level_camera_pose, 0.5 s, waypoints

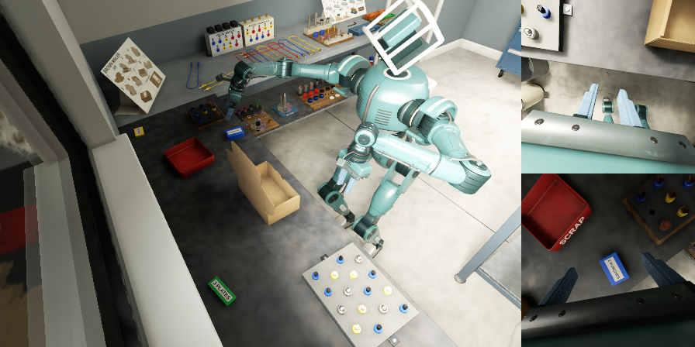R -199 779 1165, -43 90 -3, -6 1 100, 109. L 240 779 676, -19 98 -10, -44 1 90, 34. Base. Camera 1831, -4 72 69, 100 6 0
R450695541457590497494501600109 L560695419481598490456501590034 B500500500

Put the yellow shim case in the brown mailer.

R444694553457590500502501600109
